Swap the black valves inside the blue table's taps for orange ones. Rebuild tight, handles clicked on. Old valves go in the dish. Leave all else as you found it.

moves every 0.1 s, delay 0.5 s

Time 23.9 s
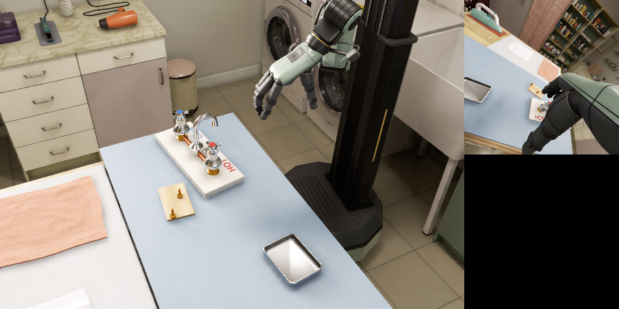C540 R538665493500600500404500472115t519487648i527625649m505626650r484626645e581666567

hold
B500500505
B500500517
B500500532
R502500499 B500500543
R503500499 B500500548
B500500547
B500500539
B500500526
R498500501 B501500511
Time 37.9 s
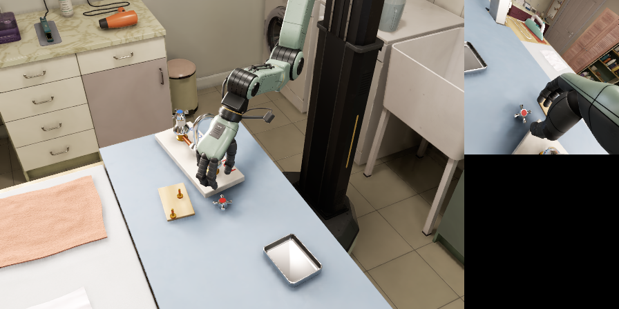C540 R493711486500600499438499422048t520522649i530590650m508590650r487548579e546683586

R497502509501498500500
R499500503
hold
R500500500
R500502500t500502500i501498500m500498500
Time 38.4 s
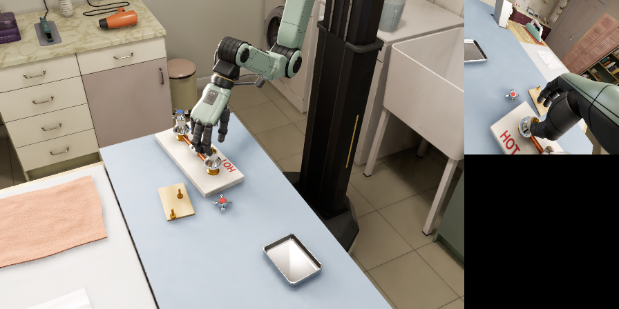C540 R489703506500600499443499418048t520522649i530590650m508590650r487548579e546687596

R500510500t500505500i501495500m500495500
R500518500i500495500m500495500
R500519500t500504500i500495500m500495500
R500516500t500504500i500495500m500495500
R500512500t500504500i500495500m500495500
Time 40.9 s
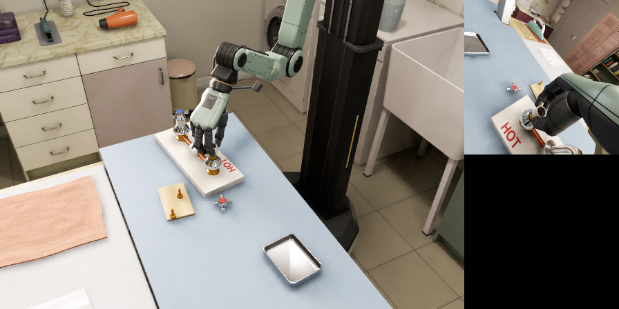C540 R488706507500600500444499417021t520535648i531574650m508575650r487549571e547687596

R532526473499488500500t502513497i499493498
R526534479499488500500t502515496i499492498m500492497
R520541484499488500500t502516496
R512542490499488499500
R505539496499488499500
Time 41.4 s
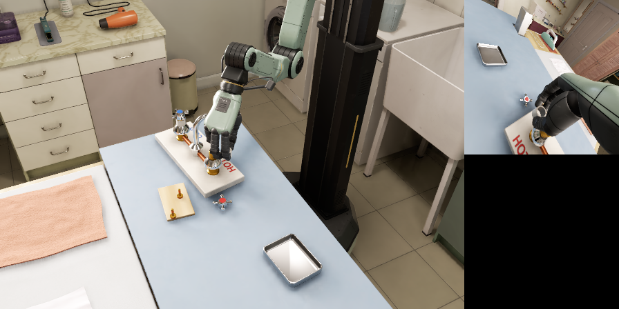C540 R503706495500600501460501408021t520535648i531574650m508575650r487551568e549686591

R501529499499491500500
R500518501499495500500
R500508501
hold
hold
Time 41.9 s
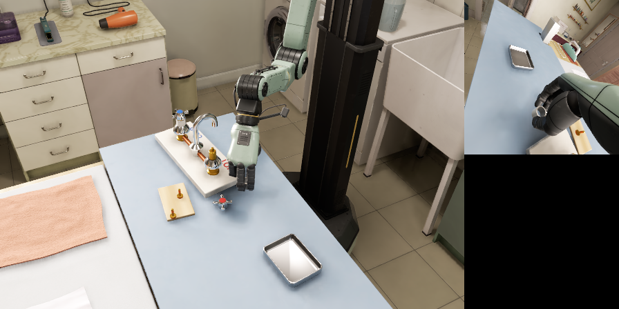C540 R514728485500600501485501401020t520535649i532574650m508575650r487552567e551686591

R499500500500499500500t501512497i498494498m499494497
R499501500t500504499i499498499m500498499
Rt500499500i500501500m500501500
hold
Ri500501500m500501500
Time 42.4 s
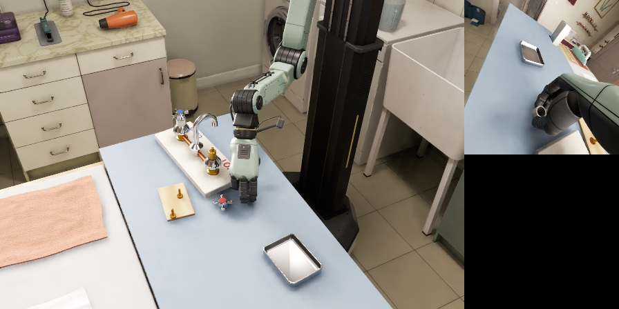C540 R514733485500600500489500401020t520535649i532574650m508575650r487552567e551686592

Rt500499500i500501500m500501500
Rt500497500i500503500m500503500
R500499500t500493500i500509500m500508500r500498504
R500492500t500491500i500511500m500510500r500497507
R499483501500501500500t500490500i500512500m500511500r500497508
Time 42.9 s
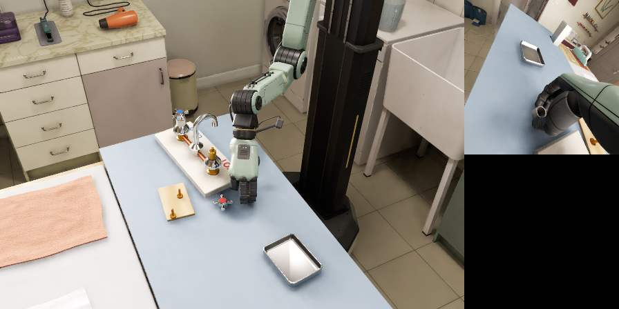C540 R514733485500600500490500400024t520533649i531575650m508576650r487552567e551686592

R492474507500505500500t500490500i500510500m500510500r500499507
R483469515500509500500t500489500i499510500m500510500r500499505
R476470521500512500500t500489500i499510500m500511500r500500504
R472473524501513500500t500491500i500510500m500510500
R471475525501513500500t500495500i500506500
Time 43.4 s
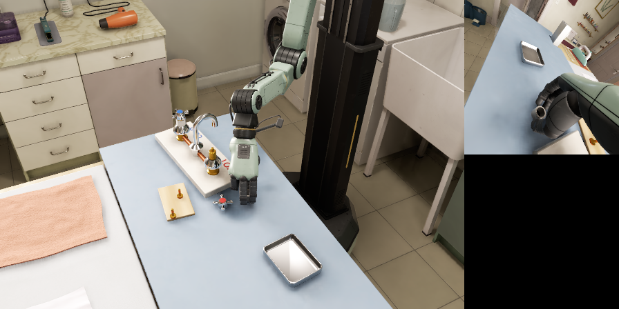C540 R514731485500600500490500401041t519525649i531585650m508585650r487549572e550686591

R471476525501513500500
R471477524501513500500
R473478522500513500500
R479483518500513500500
R487489512501512500500
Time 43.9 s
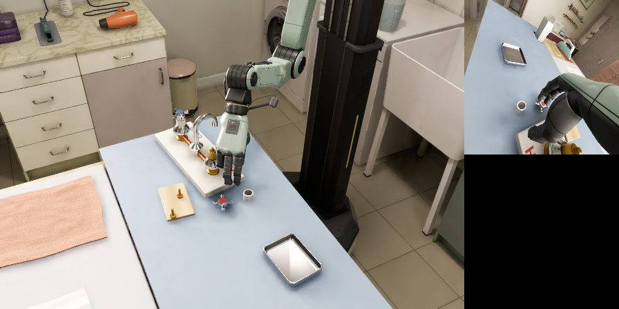C540 R503715495500600500470500404073t519510649i531601650m508602650r487549579e549687595

R493495505501508501500
hold
hold
hold
R500513500t500503500i500499500m500498500
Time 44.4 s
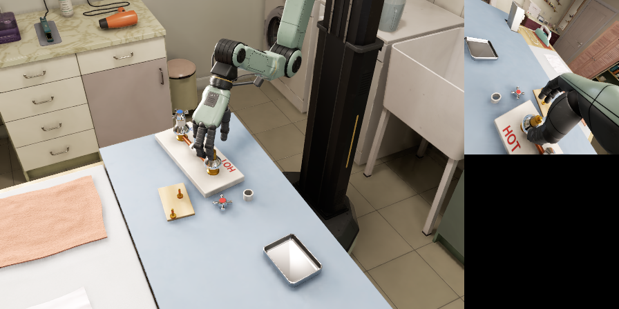C540 R489704507500600499448499415075t519509649i531602650m508603650r487549580e546687596

R500526500t500506500i500496500m500495500
R500528501
R500524500500500500500t500505500i500496500m500495500
R500521500t500504500i500495500m500494500
R500517500i500495500m500494500
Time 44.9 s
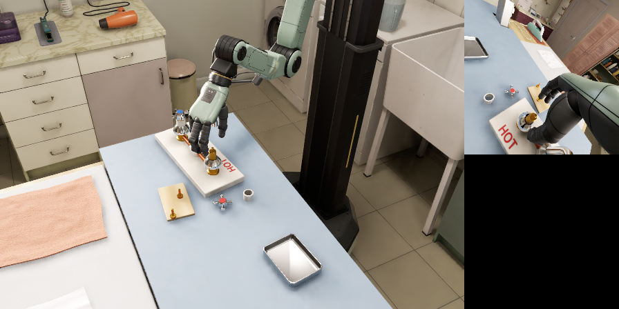C540 R488704507499600500444499417075t519509649i531602650m508603650r487549580e546687596

R500512500t500503500i500495500m500494500
R500508500t500504500i500495500m500494500
R500504500t500504500i500495500m500494500
Rt500504500i500495500m500494500
Rt500504500i500494500m500494500
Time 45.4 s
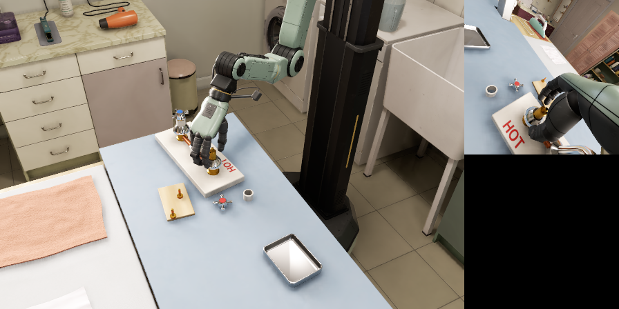C540 R488718507500600500444500417060t520516649i531596650m508595650r487549580e549689600

Rt500504500i500494500m500494500
Rt500499500i500494500m500500499
Rt500501500i500499500m500498499
Rt500508499i500498499m500495498r500500499
Rt501515498i499495499m500493499r500500496
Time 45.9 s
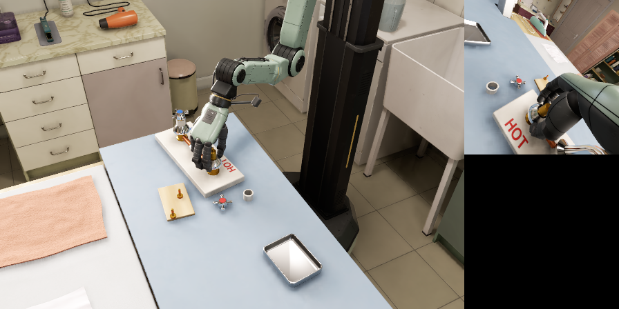C540 R488721507500600500444500417046t520521649i531587650m508586651r487549580e550689601

Rt501518497i499492498m500492498
R501499500r500500496
R500492500t501517497i499491498m500490497r500500497
R500484500r500500497
R500478500r500501497
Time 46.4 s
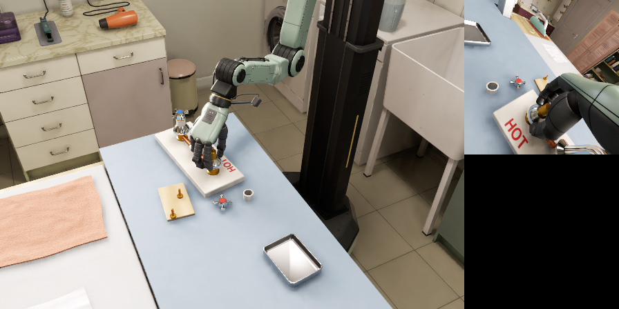C540 R488720507500600500444500417044t520521649i531584650m508584650r487549579e550689601

R500476500
R500475500m499491497r500501497
R501476499
R504478493500501500500r500501497
R509483485500503500500
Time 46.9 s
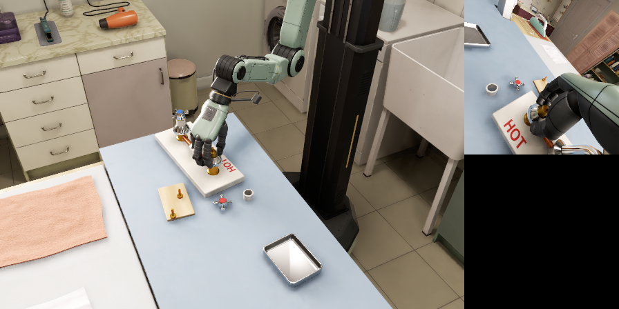C540 R488716507500600500444500417042t520523649i531584650m508583650r487549573e549688599

R516497474500505499500
R521511464501506500500r500501499
R523519460501506500500
R523521460499505500500
R522523463499505500500
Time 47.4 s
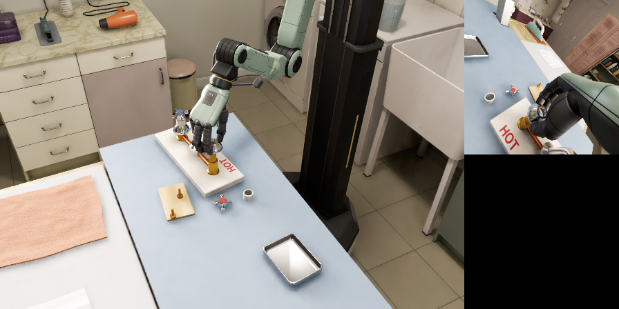C540 R489703505499600500443499418042t520523649i531584650m508583650r487550569e546686594

R521525464499506500500
R520529467499506501500
R518532470499506501500
R514534477499506500500
R509533486499505500500
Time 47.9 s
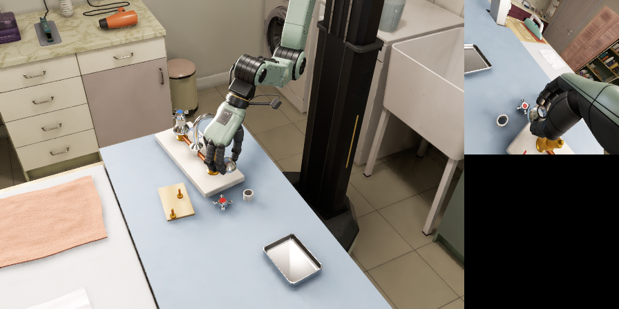C540 R501711485500600501434501425042t520523649i531584650m508583650r487552568e550683583

R504526494499504500500
R501516499499503500500
R499508501
hold
hold
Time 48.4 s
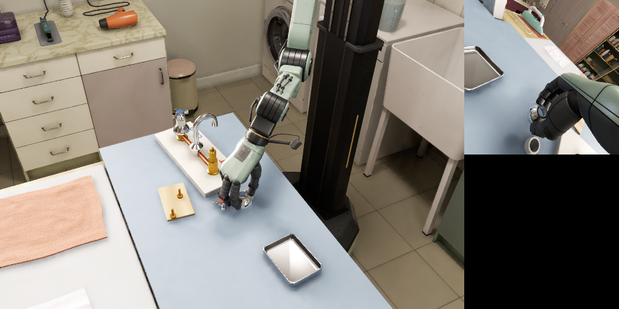C540 R510728469500600501426501433042t520523649i531584650m508583650r487552568e553679575

R500500500
Rt500513498i499494499m500494498
R500500500t500504500i500498500m500498500
Rt500499500i500501500m500501500
hold
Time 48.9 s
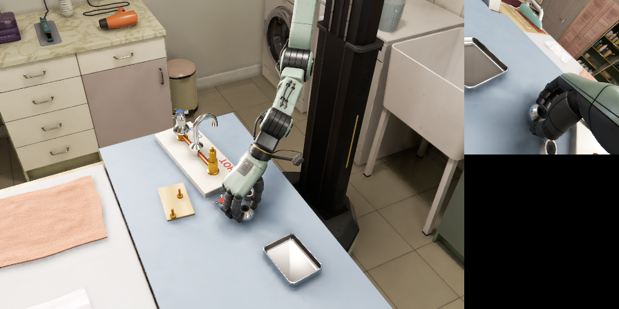C540 R511734468500600500424500435042t520523649i531584650m508583650r487552568e553679574

R500500500i500501500m500501500
Rt500499500i500501500m500501500
Rt500497500i500503500m500503500
Rt500494500i500508500m500508500r500499503
R500499500t500493500i500510500m500511500r500499506
R500489500t500496500r500499506
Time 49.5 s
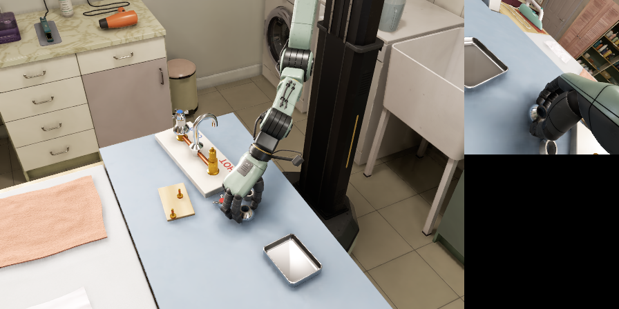C540 R511734468500600500424500435046t520520649i531586650m508585650r487552568e553679574

R499478503t500499500r500499507
R492470514500504500500t500501500r500499506
R485468527500508500500i500501500r500498505
R479470536500509500500t500501500
R475474541501510500500
R474476542501511500500
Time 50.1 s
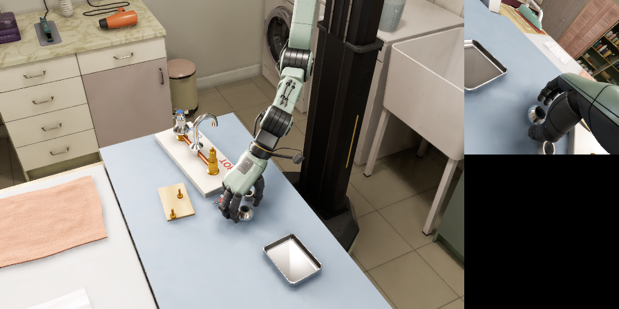C540 R510728469500600500423500436063t519514649i531596650m508597650r487550576e553679574

R475477543501511500500
R475478543501510500500
R476479540501510500500
R481484532501511500500
R487489521501510500500
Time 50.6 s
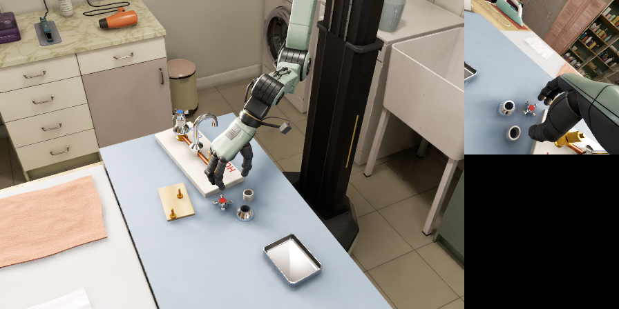C540 R498712490500600499412499452062t519515649i531597650m508597650r487548579e552683584

R493495510501506500500
hold
R500500500
hold
R500502501t500502500i500498500m500497500
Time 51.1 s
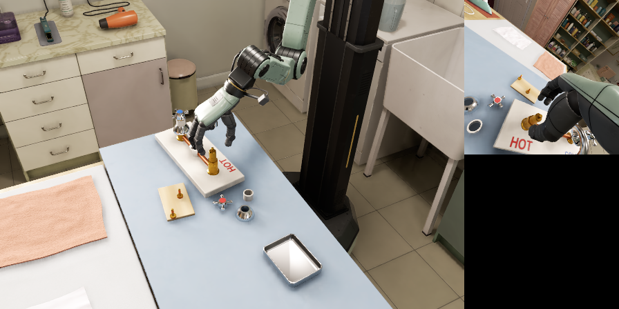C540 R489704507500600499405500467062t519515649i531597650m508597650r487548579e550685590

R500513500t500505500i500495500m500494500
R500524500t500509500i500491500m500491500
R501526500t500511500i500490500m500490500
R501524501t500511500i500489500m500489500
R500520500t500511500i500489500m500489500
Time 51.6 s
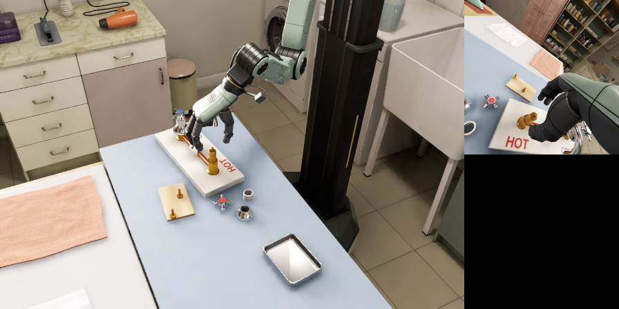C540 R488704507500600500405500469060t519516649i531596650m508595650r487548579e550685590

R500517500t500510500i500494500m500494500
R500512500t500504499i500494499m500495499
R500508500t500504499
Rt500506498i500496499m500495498r500500499
Rt501513497i499494499m500493498r500500497
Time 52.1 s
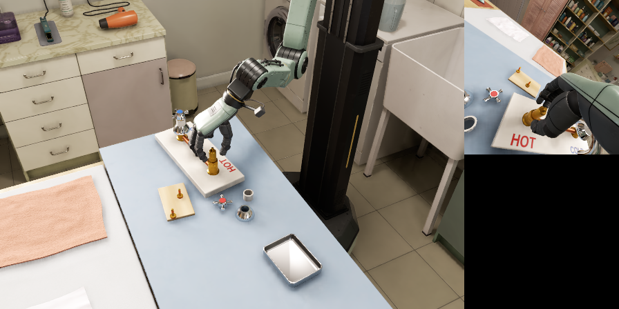C540 R488716507500600500405500469032t520530649i531581650m508581651r487548579e552687594

R500501501t502519495i499492498m500490497r500500496
hold
Ri499492498r500500497
Rt501518495m499490496r500500497
Rt501517495r500500497
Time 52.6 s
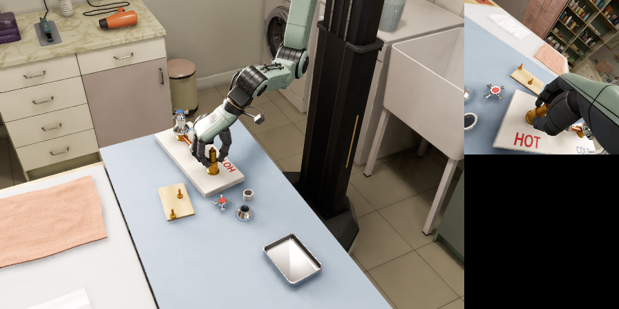C540 R488720507500600500405500469021t520535648i531575650m508576650r487548578e552688595

Rt500515496i499493498m500491497r500501497
Rt500514496i499494498m500492497r500501497
R500501501501498500500t500513496i499495498r500501497
R500501500501487500500t500512497r500501497
R499501501500474500500m500493498
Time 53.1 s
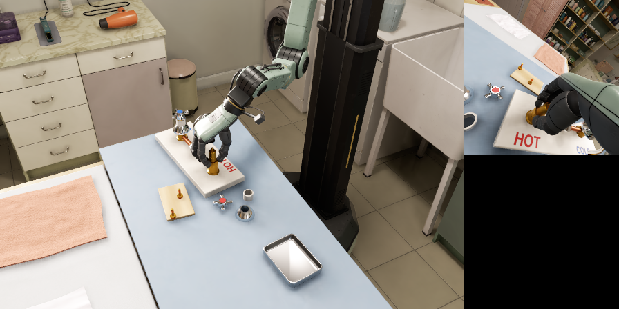C540 R488720507500600500405500469020t520536648i531574650m508576650r487548573e552688595

R499500501499468500500t499514496m500492497r500502498
R499501501499467500500t497516495i499493498
R499501500500467500500
R499500500500469500500m500492497
R499500500499480500500i498493498
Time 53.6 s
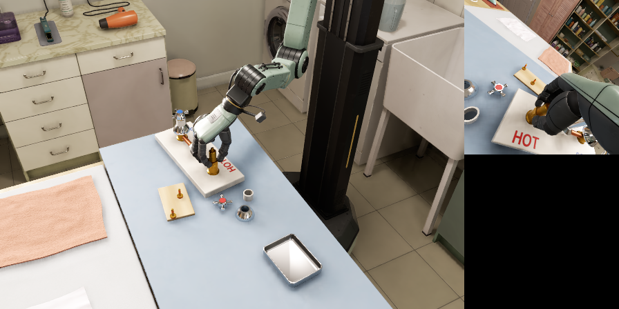C540 R488720507500600501413500450020t523536649i531574649m508575650r487550568e552688598

R499500500499492500500
hold
Rt498517495
Rt498514496i499495498m500493497
R499501500t499505499i500498500m500497499
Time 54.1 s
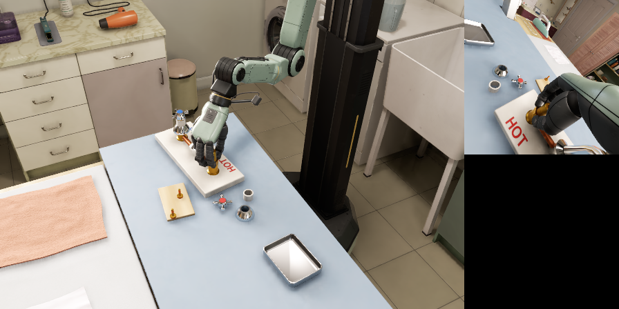C540 R488720507500600500451500413020t521536648i531574649m508576650r487552567e549689601

Rt501500500i500501500m500501500
Rt500499500
R499502500i500501500m500501500
Rt500499500i500501500m500501500
R499499500t500498500i500503500m500503500
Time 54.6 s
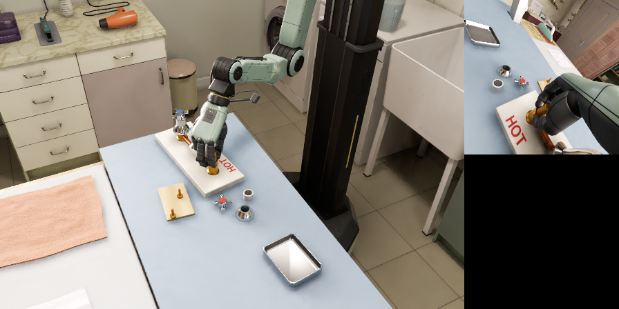C540 R488720508500600500453500412022t521535649i531575649m508577650r487552567e549689601

R499490500t500497500i500504500m500503500
R500482500500502499500t499497500
R500485500500513499500t499499500i500502500m500502500r500499503
R500494500500526500500i500502500r500498507
R501500500501532500500t499500500r500497508
R501500499501534500500r500498508
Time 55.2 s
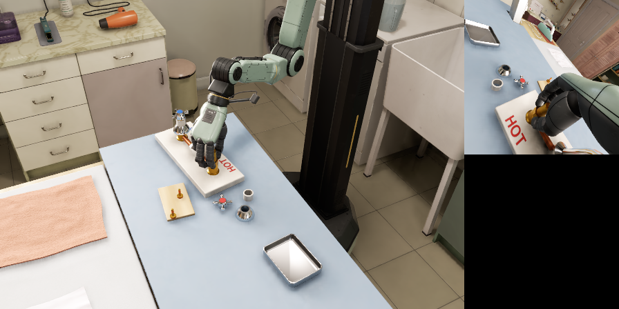C540 R488719508500600500453500412028t521532649i531578649m508580650r487552567e549689601

R499500498500531501500
R493500496500518501500r500500503
R488500495r500500502
R488500499
R490500503
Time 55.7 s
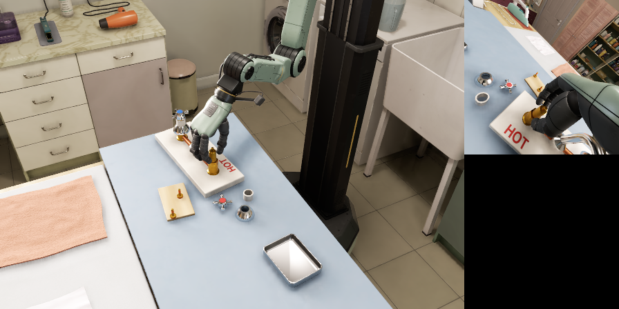C540 R488715508501600500418501443032t520531649i531581649m508582650r487548576e551688597

R490500503t498507499
R491501505t498510499
R498501515t499513499
R508500523t501513498
R521500518t501504499
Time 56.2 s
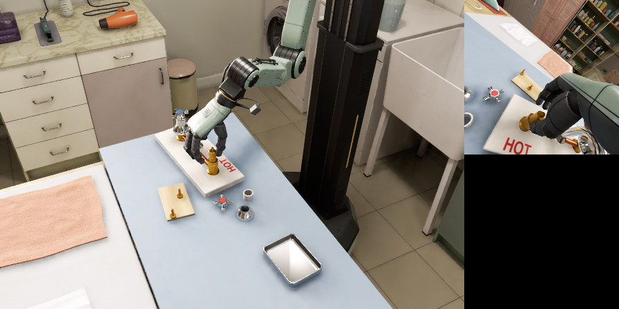C540 R484715507500600500410500457040t521523650i531581650m508582650r487548580e549687594

R527499507t501498500
R516500497t500495501
R503501489i500498500
R504501483i500495500
R509500481i501495500
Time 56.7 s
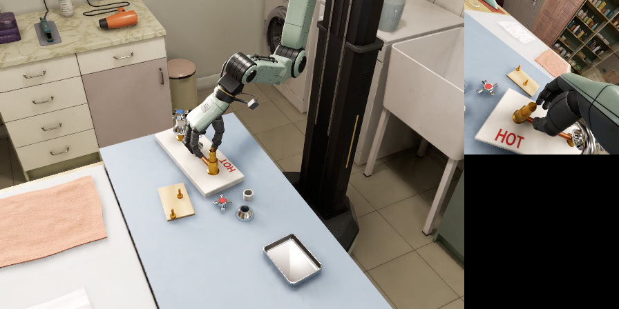C540 R486715515500600499410500457027t519535648i531581650m508582650r487548580e553689601

R512500481i500492499
R510500484i500492499
R511500489i500497499
R510501493i500501500m501492498
R498501487i500503500m500490497
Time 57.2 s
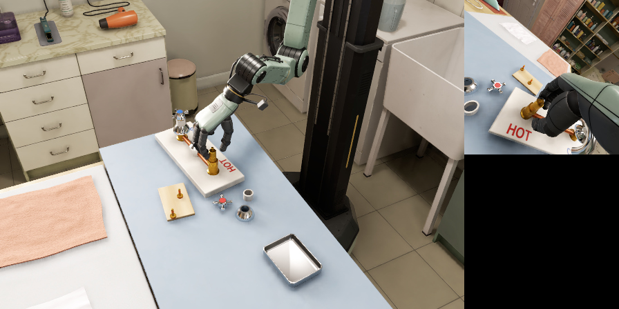C540 R491715510500600500410500457034t519531649i531586651m508582650r487548580e553689598

R485500483m500490497
R473499493m500497499
R471500506m500501501
R484500510m500503501
R498499509
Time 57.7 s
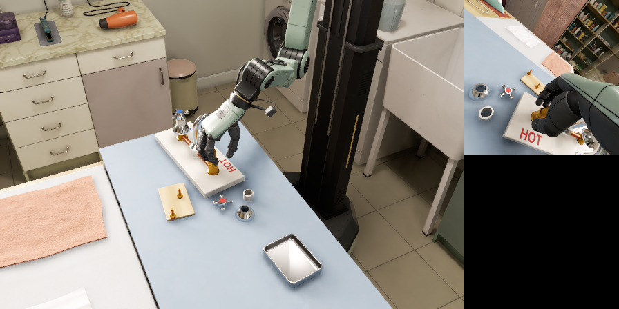C540 R494715503500600500410500456032t519530649i531580650m509583650r487548580e553687593

R501499510
R501500511t494502499
R504500512t492503499
R508500510
R508500505t495504499
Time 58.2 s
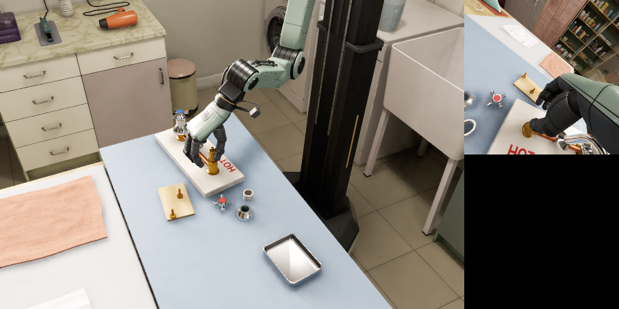C540 R485715503500600500410500456034t524529649i531582650m508582650r487548580e549686591

Rt500501500
Rt502499500
Rt503499500
R498500500
R492500497
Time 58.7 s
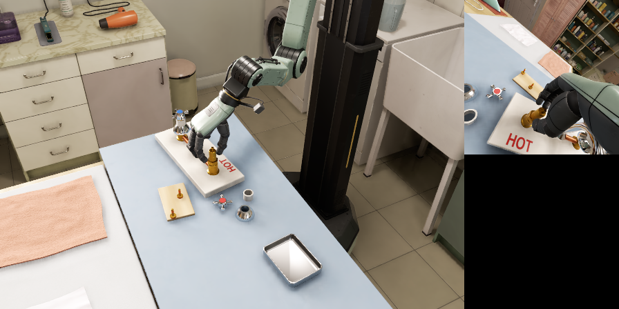C540 R488714508500600500410500457032t517531648i531582650m509582650r487548580e551688595

R488500495
R489500499
R491500503
R490501503t499508499
R491501505t499510499
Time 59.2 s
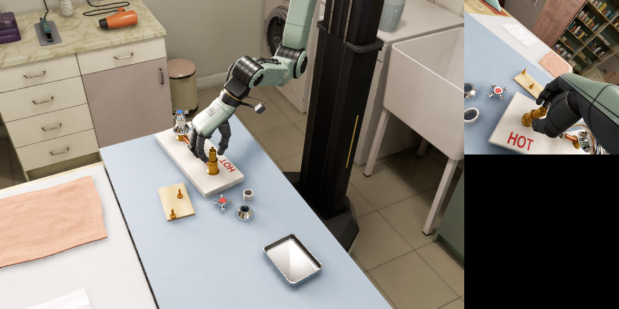C540 R486714507500600500410500456032t519530648i531582650m509582650r487548580e551687594

R498500516t500513499
R508500524t501513499
R521501518t501504500
R527500507t500498500
R516500496t500495500
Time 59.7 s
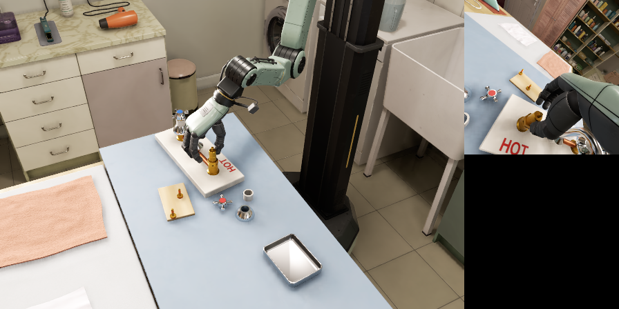C540 R482714508500600500410500456039t518524649i531582650m509582650r487548580e549687594

R503500488
R504501483i501495499
R509501482i501494499
R511500483i500492499
R510499485i500492499
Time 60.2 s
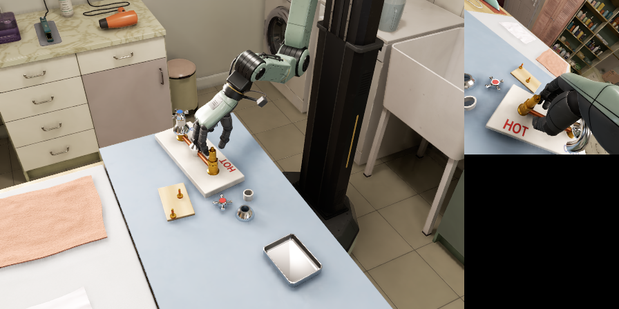C540 R489714514499600500410499457034t519531648i530586650m509582650r487548580e554690601

R511500489i500497500m500495499
R510501492i500501500m500492498
R499501487i500503500m500489497
R485500483m499489497
R473499493m500496499
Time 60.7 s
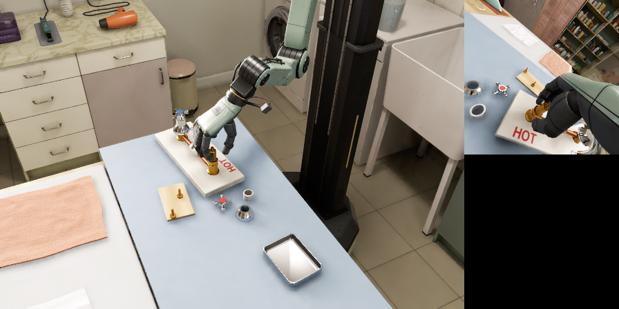C540 R492714506500600500410500457035t519530648i531580650m508589651r487548580e553688596

R470500505m500502501
R484500510
R498498509m500503501
R502499510t495503500
R499500511
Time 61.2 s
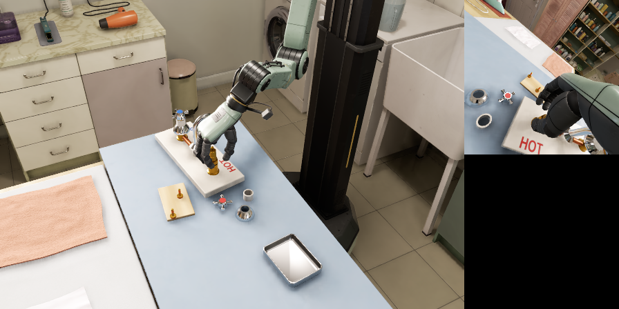C540 R488714500500600500410500456030t519530648i531582650m508578649r487548580e550686590

R494500511t493503499
R491500510t492505499
R489500506t491508498
R491500504t494511498
R499500514t499511498
